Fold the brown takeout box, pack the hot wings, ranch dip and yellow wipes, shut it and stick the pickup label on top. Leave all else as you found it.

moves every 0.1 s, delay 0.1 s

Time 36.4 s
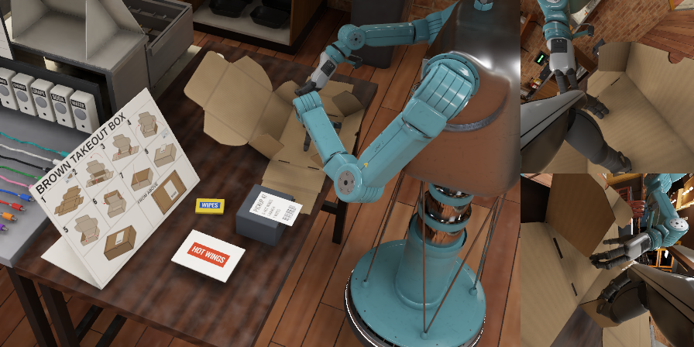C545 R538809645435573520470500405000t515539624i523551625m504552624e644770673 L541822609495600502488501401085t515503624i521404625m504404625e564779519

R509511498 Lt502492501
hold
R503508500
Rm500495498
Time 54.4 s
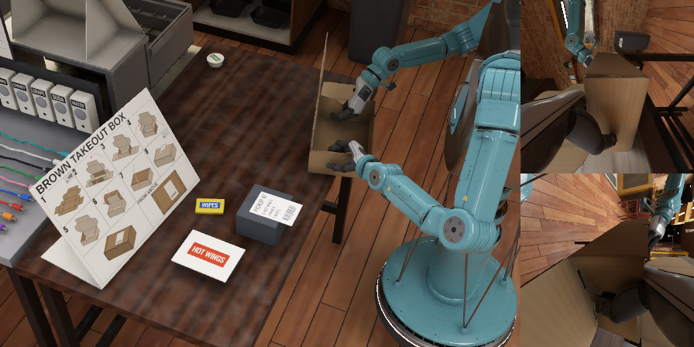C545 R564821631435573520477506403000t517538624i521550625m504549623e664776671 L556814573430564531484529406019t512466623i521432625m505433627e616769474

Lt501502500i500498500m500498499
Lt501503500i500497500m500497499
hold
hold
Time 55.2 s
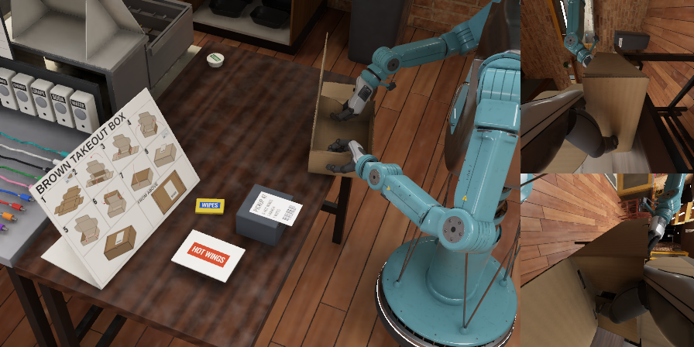C545 R564821631435573520477506403000t517538624i521550625m504549623e664776671 L555814574429565528484525404027t512469623i522427624m505428626e615770475

L500499505482500502500i500503500
L500500503482500503500t500499500
L499500502482500503500
L499500502481500502500t502502501i499499501m499502499
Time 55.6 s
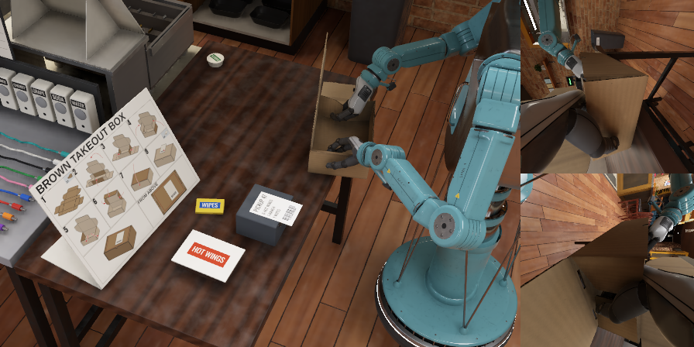C545 R564821631435573520477506403000t517538624i521550625m504549623e664776671 L556814574426567511484498401027t513471623i522428625m505429626e611772479

L500501503482500502500t503499500i499501500m499503499e492509519
L500501503484500502500t502494499i499504500m500504499
L500501501486500502500t501491498i500506499m500503499
L500501500488500502500t500491498m500503499
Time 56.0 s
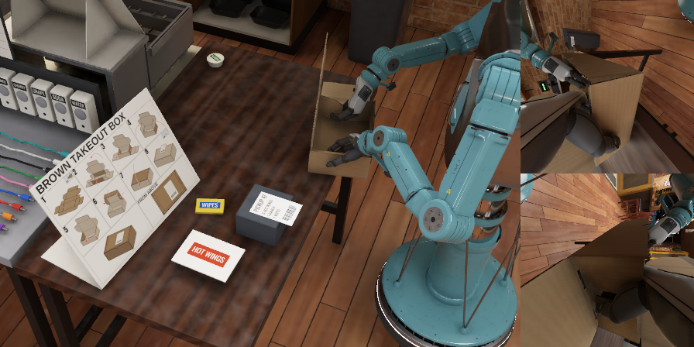C545 R564821631435573520477506403000t517538624i521550625m504549623e664775670 L556814574424565495484474405024t515470623i521429625m504433625e608775487

L499500500495500501500t500489497i500507499m500503499
L499500500502500499500t500488496i500508498m500503499
L499500499507500498500t500485495i500510498m500503499
L499500498510500498500t500483494i500512497m500503499
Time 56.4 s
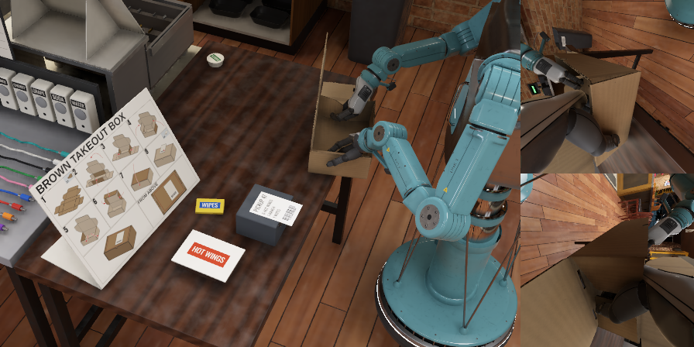C545 R564821631435573520477506403000t517538624i521550625m504549623e665775670 L555814574424565495484474405020t515468623i521430625m504437623e607775486

L500501498514500498500t500481493i500513496m500503499
L499501498517500498500t501480493i500515496m500504499
L499501498518500497500
L499501498518500497500t502479493i499514496m501506498
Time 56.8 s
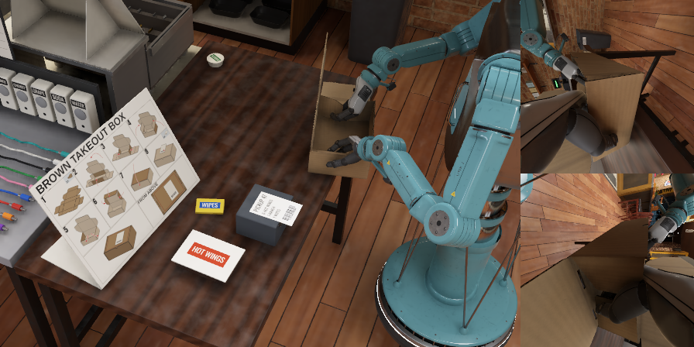C545 R564821631435573520477506403000t517538624i521550625m504549623e664775671 L555814574426567510484497401016t513466622i522433624m504437624e611772479

L499502498518500497500i499514496m501508498
L499503498518500497500
L499502498516500498500m500509497
L499502498512500498500
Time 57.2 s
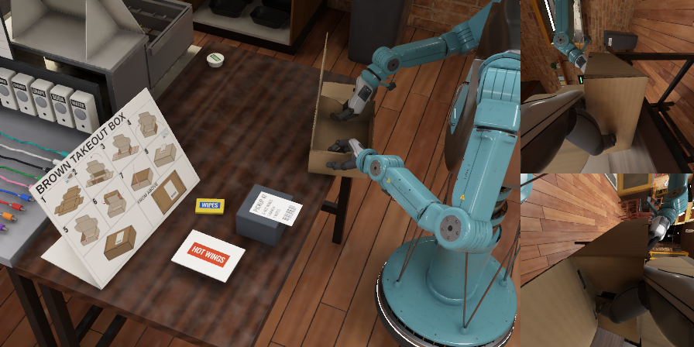C545 R564821631435573520477506403000t517538624i521550625m504549623e664775671 L556814573429565527484523404014t510464622i521435624m505435625e615770475

L498502499507500499500t506481493m500511495
hold
Lt507484495i499510497m500511495
Lt508482493i499512496m500512494
Lt506486496i499509498m500509496
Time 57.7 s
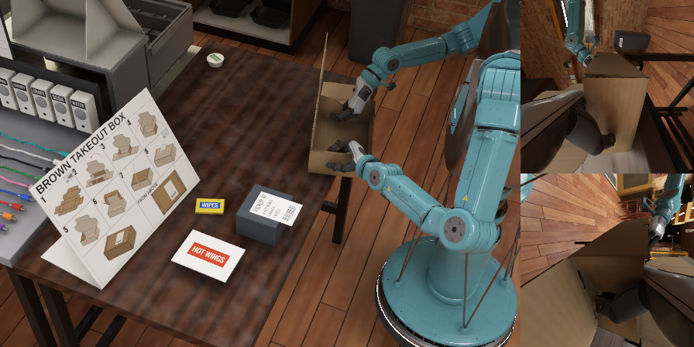C545 R564821631435573520477506403000t517538624i521550625m504549623e664775670 L556814573430564531484529406015t510464622i521434625m505434626e616769474

Lt502495499i500503499m500503499
Lt500501500i500499500m500499500
Lt500501500i500499500m500499500
Lt500502500i500499500m500499500
Lt500502500i500498500m500498500
Lt500503500i500498500m500497500
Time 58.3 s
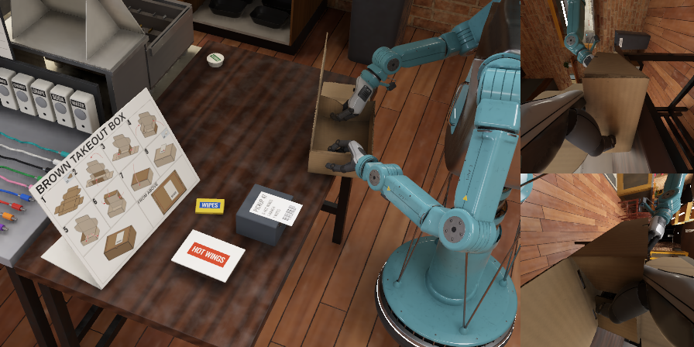C545 R564821631435573520477506403000t517538624i521550625m504549623e664775670 L555814573430564531484529406021t509467622i522431625m505431626e616769474

Li500498500
L499501500
Li500501499m500500499
L499501501499500500500
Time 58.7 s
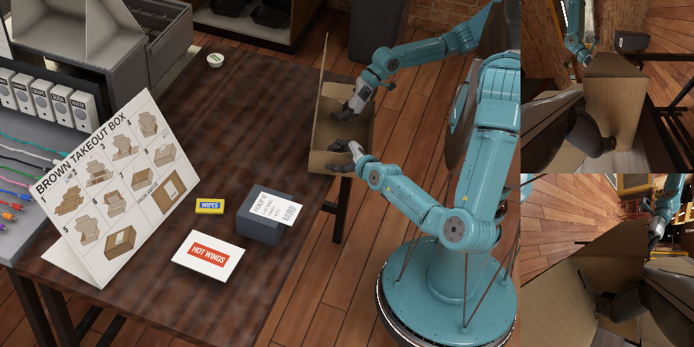C545 R564821631435573520477506403000t517538624i521550625m504549623e664775670 L555814573430564531484529406025t509469622i522428625m505429626e616769474

L500500503492500501500
L500499505485500502500
L500499505482500502500i500502500
L500499503482500502500t500499500
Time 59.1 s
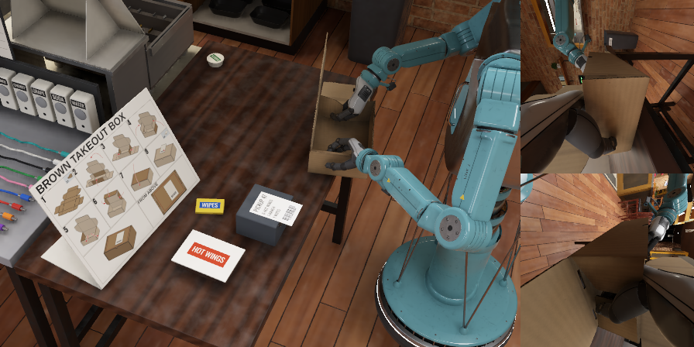C545 R564821631435573520477506403000t517538624i521550625m504549623e664775670 L556814574428567520484511402027t509470623i522429624m505429625e613771477

L500500502482500503500i500503500
L500501502482500503500t506504502i500498501m500502501
L500501503482500502500t506498501i499500501m500501500
L499500503483500502500t505491498i499504499m500503499
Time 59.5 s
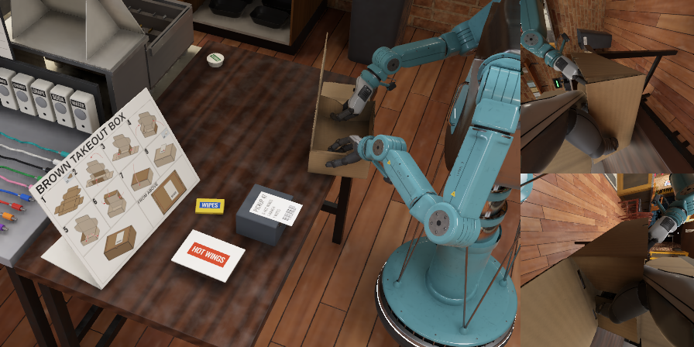C545 R564821631435573520477506403000t517538624i521550625m504549623e664775670 L556814575425566502484485403029t514472624i521427625m505430626e609773483

L499501501485500502500t503482495i499512498m500505498
L499501500489500502500t502480493i500513497m500506498
L500500500t502479493i500512497
L500500500501500499500t501479492i500513496m500503499
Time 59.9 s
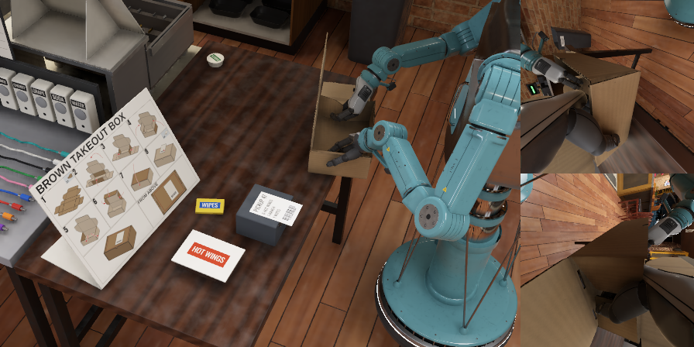C545 R564821631435573520477506403000t517538624i521550625m504549623e665775670 L555814574423563492485469406020t516468623i521431625m505436623e606775488

L500500499507500498500t500477492i500516496m500504499
L500501499511500498500i500517496m500505499
L500501499514500498500
L499501499516500497500
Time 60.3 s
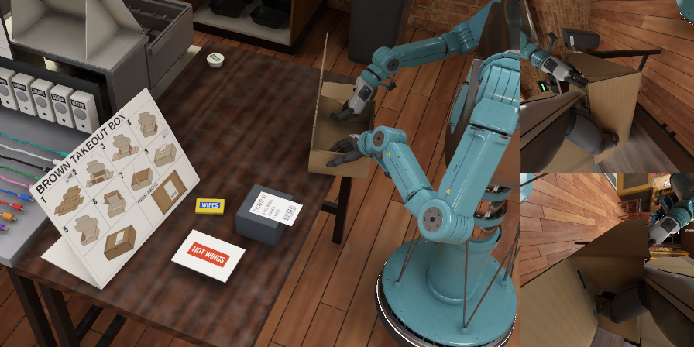C545 R564821631435573520477506403000t517538624i521550625m504549623e665775670 L555814574425566501484484403017t514466623i521433625m504438624e609773483

L499502498518500497500
L499502498519500497500
L499502498519500497500
L498502498518500497500t505479492i499512496m500506498
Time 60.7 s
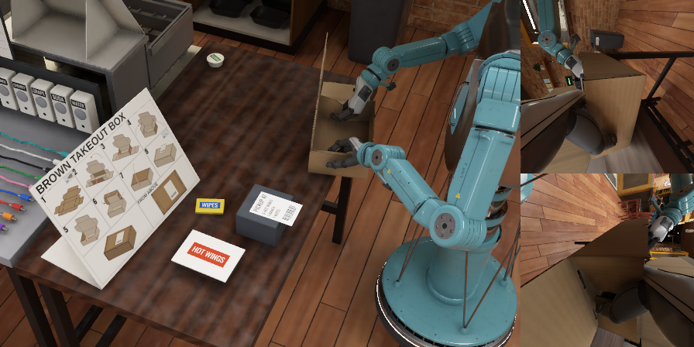C545 R564821631435573520477506403000t517538624i521550625m504549623e664775671 L556814573428567519484511402014t511465623i521435625m505436624e613770476

L498502498516500498500
L499502499513500498500m500508496
hold
Lt508482493m500509495
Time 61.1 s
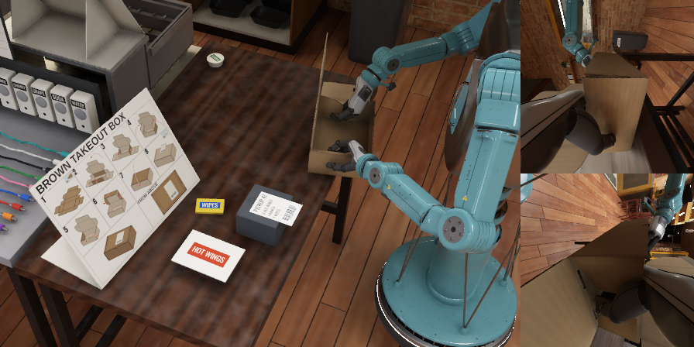C545 R564821631435573520477506403000t517538624i521550625m504549623e664775670 L556814573430564531485528405013t510463622i521436624m504435625e616769474

L499501501501501500500
hold
hold
L499501501t509483494m500510496
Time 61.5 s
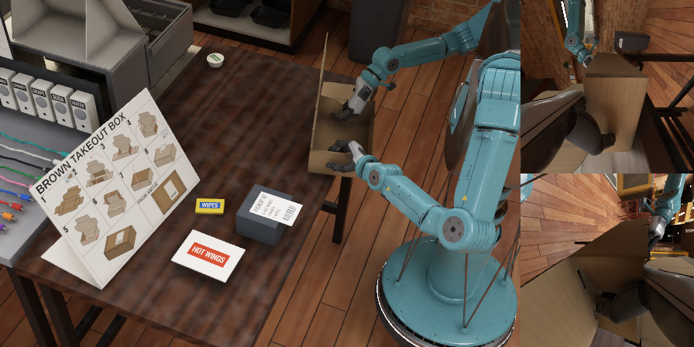C545 R564821631435573520477506403000t517538624i521550625m504549623e665775670 L556814573430564531484529406013t510463622i521436624m504435624e615769474

hold
hold
hold
hold
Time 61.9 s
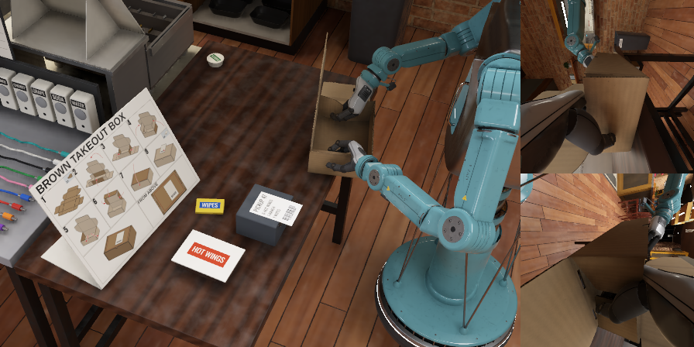C545 R564821631435573520477506403000t517538624i521550625m504549623e664775670 L555814573430564531484529406013t510463622i521436624m504436624e615769474

Lt510483493m500510495
hold
hold
hold
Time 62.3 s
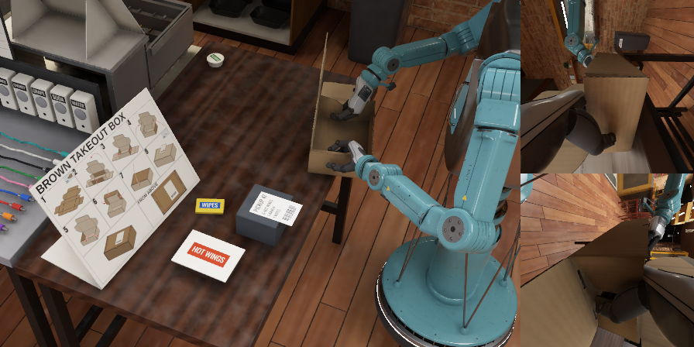C545 R564821631435573520477506403000t517538624i521550625m504549623e664775670 L555814573430564531484529406012t511463622i521437624m504436624e615769474

hold
hold
Lt510483494i500509497
hold
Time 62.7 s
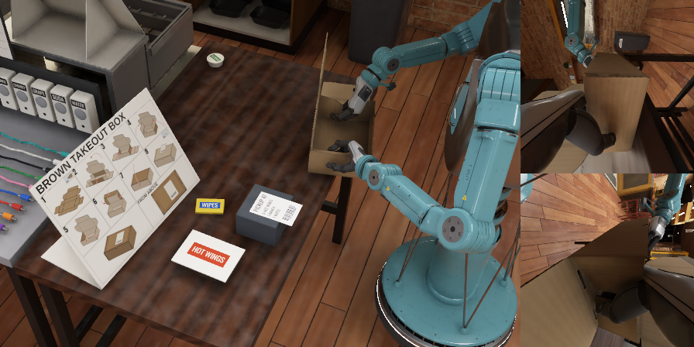C545 R564821631435573520477506403000t517538624i521550625m504549623e665775670 L555814573430564532484529406012t511463622i521437624m504436624e615769474

hold
L499503500507499499500
L498504498514499498500
L498504497516500497500
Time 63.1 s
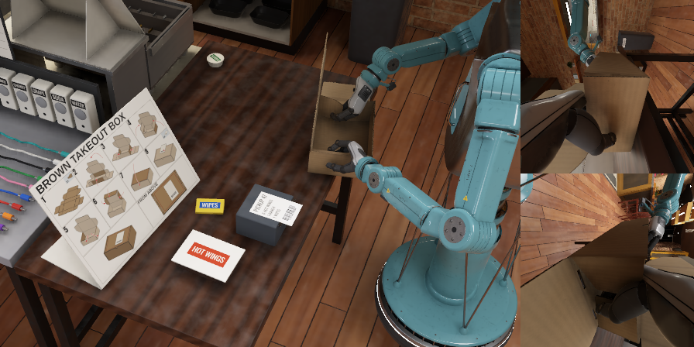C545 R564821631435573520477506403000t517538624i521550625m504549623e664775670 L555814573430561537485538409011t511463621i521438624m504436624e617769474

L498504497515500497500t511484495m500511495
L499504498510500498500
Lt512486495m500513493
L499503500
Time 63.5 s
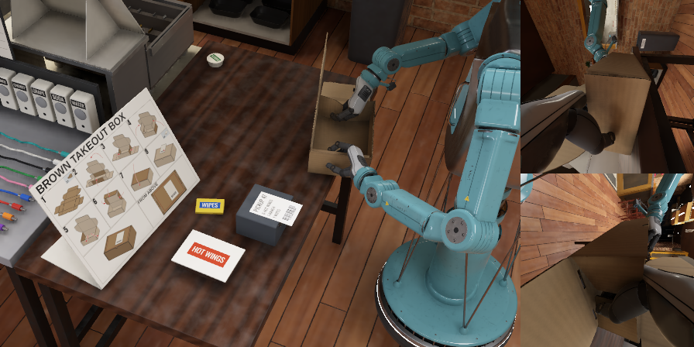C545 R564821631435573520477506403000t517538624i521550625m504549623e664775670 L555814572432558545486551415010t511461621i521438624m504434624e617769474

hold
hold
L499501502491500501500
L499499504480500501500t509492498i499504499m500508497
L500498506476503496500t503497499i500501499m500502499
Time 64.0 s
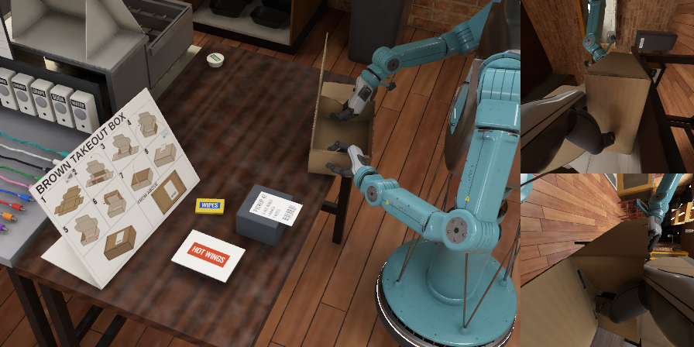C545 R564821631435573520477506403000t517538624i521550625m504549623e664775670 L555814573431561539486542410010t511462621i521439624m504435623e616769474

L501500507476505489500t499500500i500499500m500498501e458486502
L502504507477504481500t499499499i500498500m500496501e450485508
L504507507479504476500i500499500m500497501e450486516
L504509506480503475500t502497499i500498500m500498500
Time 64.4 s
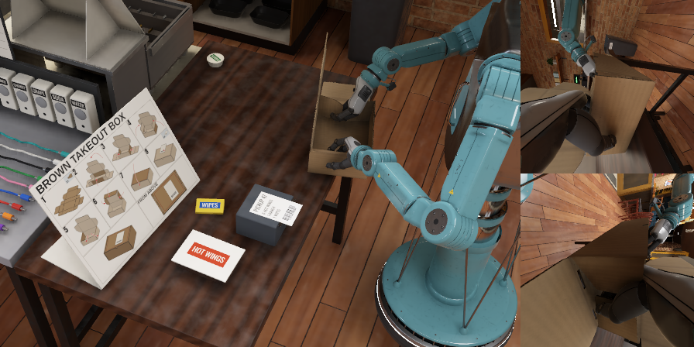C545 R564821631435573520477506403000t517538624i521550625m504549623e664776671 L556815574446582517485511402017t509468623i521437623m504434624e597763477

L504510505482501476500t503497499i500497500m500497500
L504510504486500478500m500497500
L503508504489500482500t507501501i500497502m500501501
L502505502494500490500t506502502i500499502
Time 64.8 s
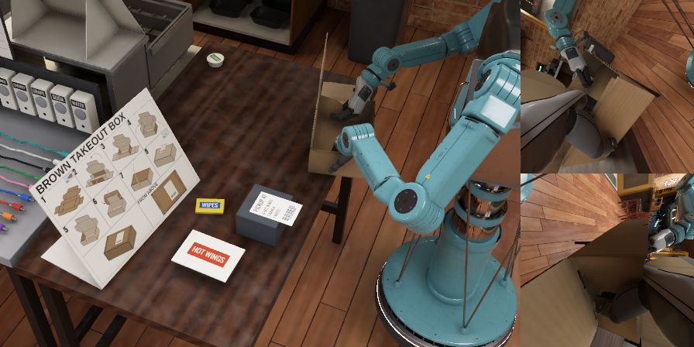C545 R564821631435573520477506403000t517538624i521550625m504549623e665776670 L559819574475597496485492401024t509471623i521434624m504431624e586762487

L501502501498500496500t505502501i500496501m500503501
L500501499m500504500
L499501499m500505500
L499501498502500500500t501489498i500507499m500502499
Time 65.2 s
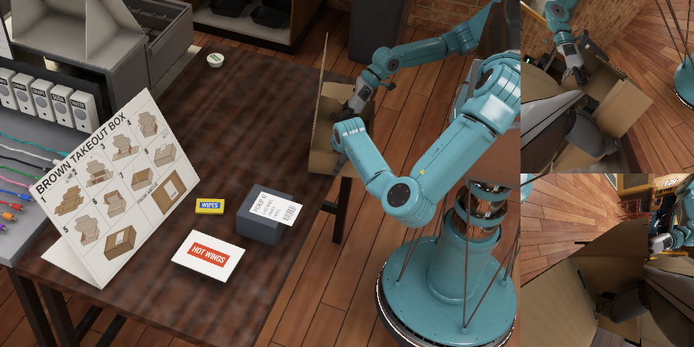C545 R564821631435573520477506403000t517538624i521550625m504549623e665776670 L560820574481598493484490402027t515474624i521430625m504434625e586762488

L499501497505500499500t502479494i500515497m500504498
L499501497508500498500t503473491i499519495m500507497
L499501497509500498500t502477491i499515495m500509496
L499501497511500499500t502477492i499515495m501509497
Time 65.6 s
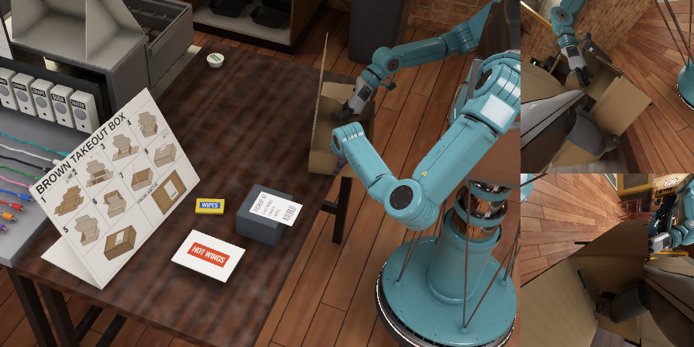C545 R564821631435573520477506403000t517538624i521550625m504549623e664775671 L559821573483599501484498401015t515466623i521437624m504437624e588761484

L499500498512500499500
L499500499512500498500
L499500500512500498500t503481493i500511496m500506498
L499501500510500498500t503481493
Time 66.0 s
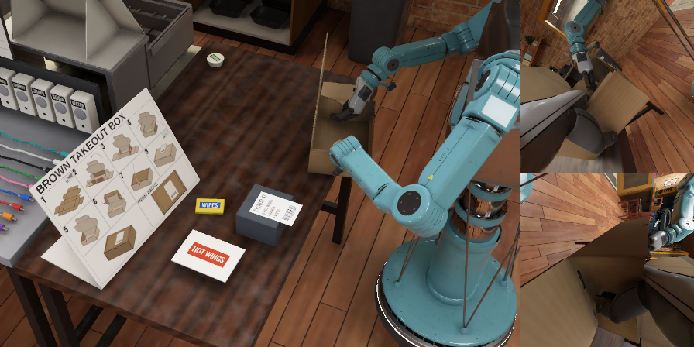C545 R564821631435573520477506403000t517538624i521550625m504549623e664775671 L559821572485597517484515402005t514462622i520443623m505442623e591759478

L499501500508500499500
Li499511496
L499501502502500500500
Lm500507497
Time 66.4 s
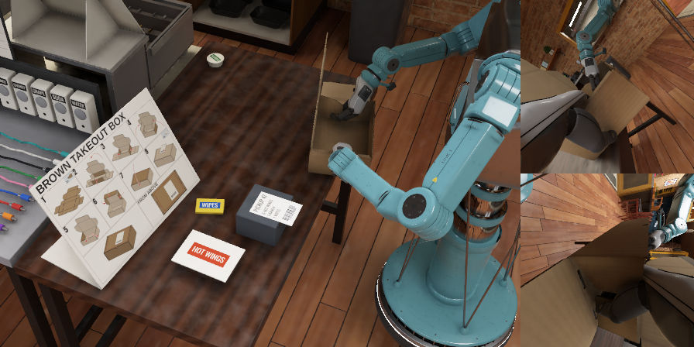C545 R564821631435573520477506403000t517538624i521550625m504549623e664775671 L559821572486596525485523404004t515461622i521442624m505441624e592759477

hold
R501508499 L499501502500500501500
R501507500500499498500 L501502502496499509500e498496497
R502505502500499497500 L503502502492498517500e506502497
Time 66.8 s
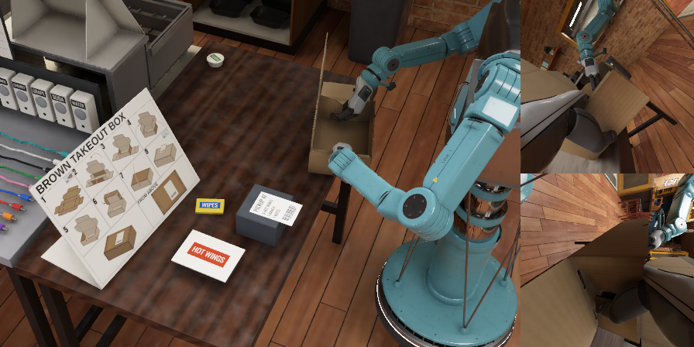C545 R564821631435573520477506403000t517538624i521551625m504549623e664775671 L559821571484596525485522404004t514461622i520442624m504441624e592758477

R505504504500501497500 L501502503492500518500e514513502
R512505508500507498500 L494501508496506511500
R518505510500512498500 L489502514499512504500
R520505510500515498500 L486502517500515502500t501481492i500514495m500509496e481501520
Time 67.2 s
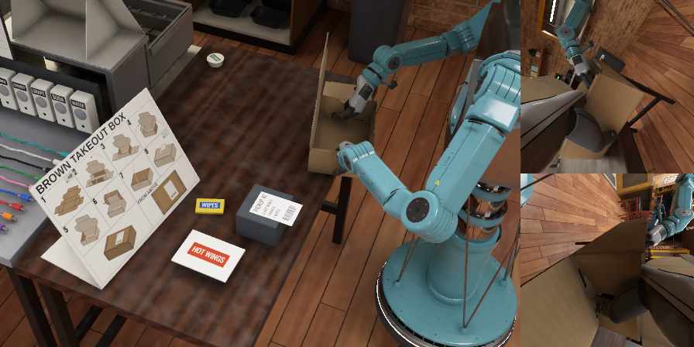C545 R567821633438575523471506404000t517539624i521551625m504550624e669777670 L558821573467593518477511403004t515461622i520442624m504441624e591761479

R521505509500516499500 L487502519500516501500e482503522
R521505508501516499500 L488502520500516501500
R520504508501516499500 L488502521500516501500
R520504507500516499500 L489502522500516501500
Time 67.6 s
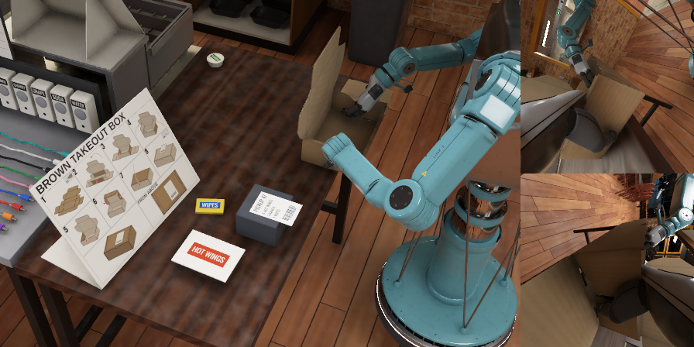C545 R576821637445575537451506413000t517539624i522551625m504550624e681781663 L553821581472592525455511411004t515461623i522443624m504442624e584762489

R518504505500515499500 L492502519502514504500
R511504503 L497503511509506514500
L501504503514500520500
R501504501500501499500 L502504499510499514500t501479491i499511495
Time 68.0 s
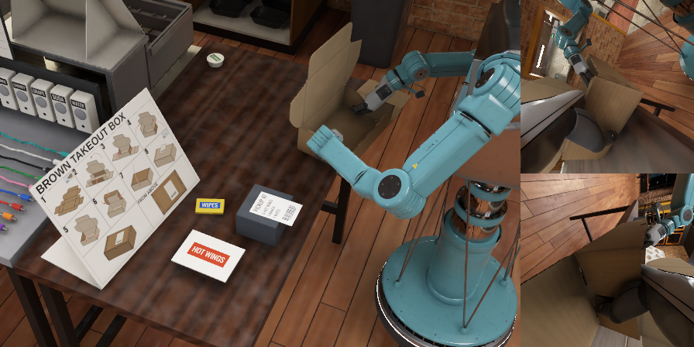C545 R582821639451575545438506422000t517539624i522551625m504550624e687783657 L550820588465586536443511419004t515463623i522444624m504443624e585764491

Lt503477490m501505497
hold
hold
R500505503t501517494i498488495m500497498 L500508500
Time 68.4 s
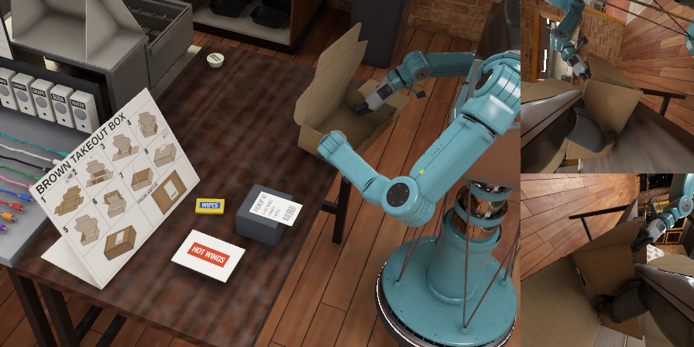C545 R582820639451575545437506422000t517539624i522551625m504550623e687783657 L550819588459583539443510418004t516462623i522444624m505442624e586764490

R501504504t500504499i500497499m500499500
R501503504t500499500i500501500m500501500 L500508500503502504500
R501500504501500500500t500499500i501501500m500501500
R501491504503499504500t500499500i500502500m500502500
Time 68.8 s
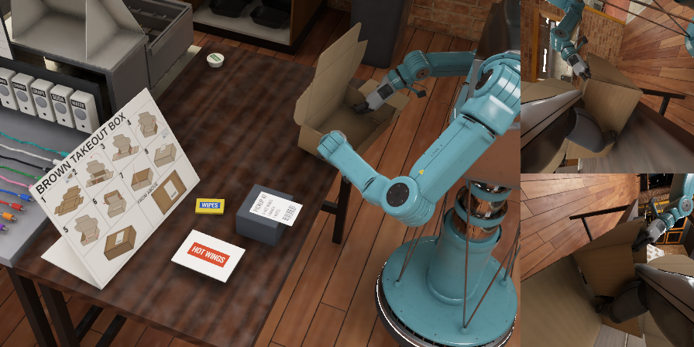C545 R583820640451575545437506422000t517537624i521553626m504552624e688783658 L550819588459583539443510418004t516462623i522444624m505442624e586764490

R501480503504499509500t500498500i500502500m500502500
R502473501504498511500t499493500i500509500m500508500
R504470500503498509500t499487499i500514500m500513500
R509466497501498506500t499489500i500513500m500514501
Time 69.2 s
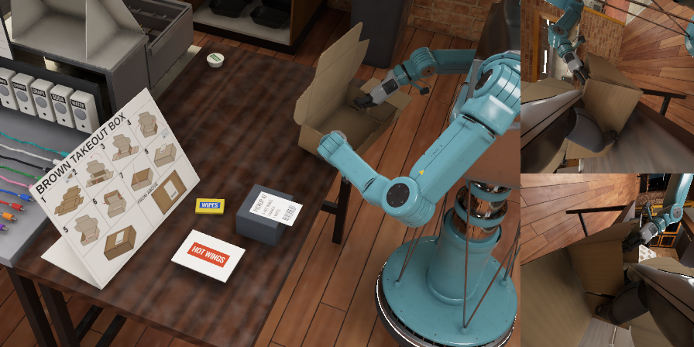C545 R584811641442566548439502421010t517532624i521558625m504557624e694781659 L550819588459582540443511419004t516462623i522444624m505442624e586764490

R516464493500498504500t499494500
R529473495503505508500e538496479
R541485500508512514500t499501500m500501501e565492449
R553496507510513515500
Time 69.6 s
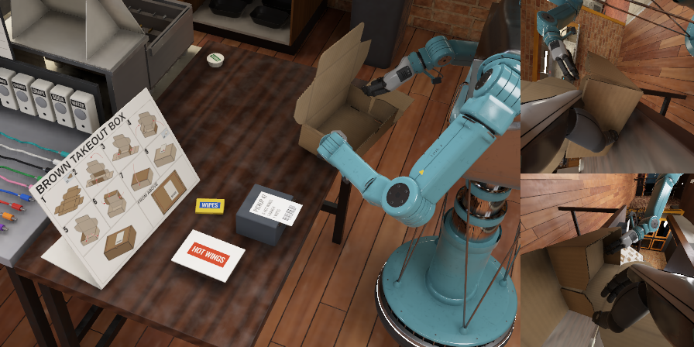C545 R593798639436557552436498423029t515524624i521569625m504569625e709779651 L550819588459582540442511419004t516462623i522444624m505441624e586764490

R561505512510509513500t500503500i500497500m500498500
R563520513509503509500t500504500m500499500
R561533511507499506500t501510498i500493498m500497499
R550543512505496503500t500502500i500498500m500497500
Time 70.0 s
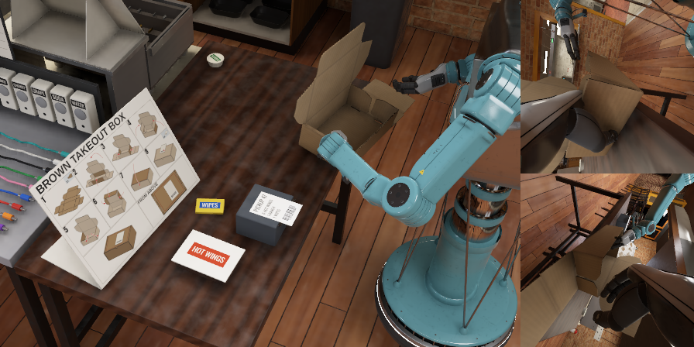C545 R619801644434539564430496429024t515528624i521566625m504568625e738760630 L550819588459582540442511419004t516462623i522444624m505441624e586764490

R537547516504493502500t500505499i500495499m500497499
R524553519503490502500t499497501i500501501m500499500
R515557520503488502500t500503500i500498500m500499500
R502553520502487503500t500497501i500503501m500500501
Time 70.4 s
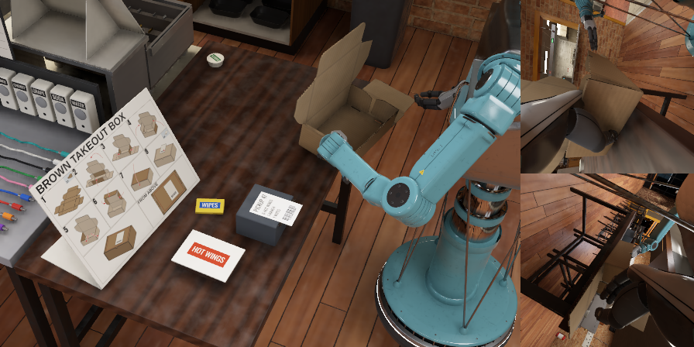C545 R633822650425533557439497421017t515531624i521563625m504565625e736761630 L550819588459582540442511419004t516462623i522444624m505441624e586764490

R489544522501488504500i500502500
R472531527503495504500
R459519532505502504500
R452510533504506502500
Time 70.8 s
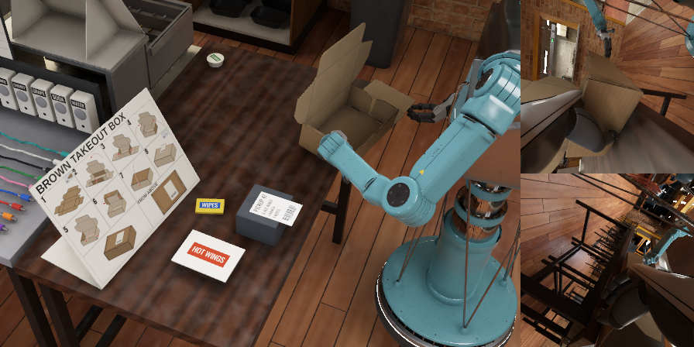C545 R626838661416524549449497414020t515529624i521565625m504565626e721775639 L550819588459582540442511419004t516462623i522444624m505441624e586764490

R454505532503506501500
R471502520502504500500
hold
R499500500
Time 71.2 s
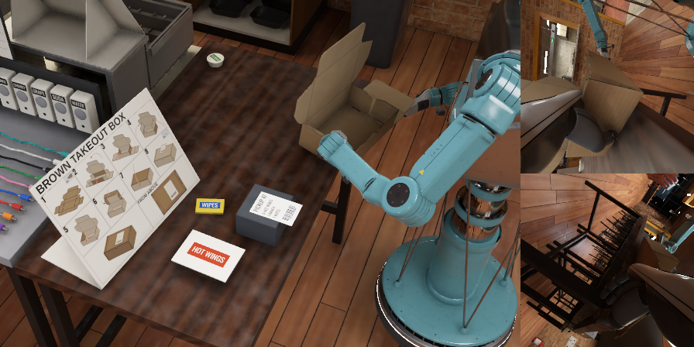C545 R611840672419520555443499418020t515529624i521565625m504565626e711780642 L550819588459582540442511419004t516462623i522444624m505441624e586764490

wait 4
R499501500
hold
hold
hold
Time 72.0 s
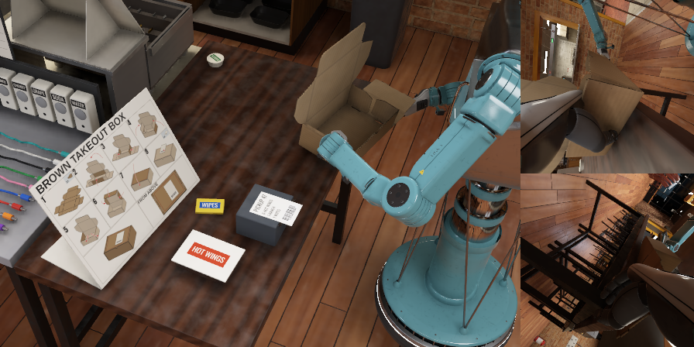C545 R611840672419521556443499418020t515529624i521565625m504565626e711780642 L550819588459582540442511419004t516462623i522444624m505441624e586764490

L498511500499501498500
L496513501498501493500
L497512500499500495500
hold
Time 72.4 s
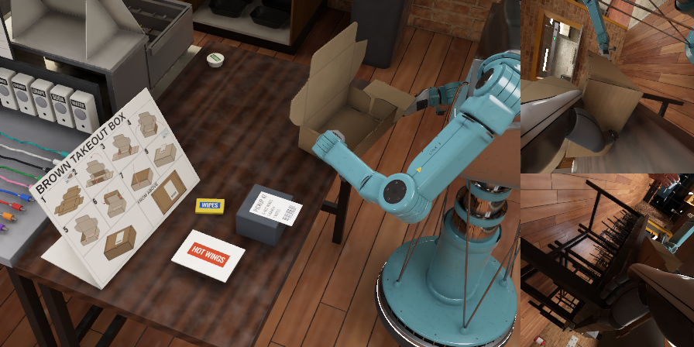C545 R611840672419521556443500418020t515529624i521565625m504565626e711780642 L550820588467587537443513419004t516461623i522444624m505441624e584764493

hold
R505482500497499497500t500499500i500501500m500501500
R510464500494499494500t500497500i500503500m500503500
R508455499493498493500
